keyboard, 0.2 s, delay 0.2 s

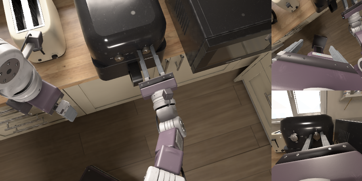R 32 810 360, -29 1 96, 95 -16 29, 31. L -200 602 142, 0 100 0, 89 0 -47, 110. Camera 1950, 0 96 28, 100 0 0

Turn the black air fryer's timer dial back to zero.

R> a1 z26
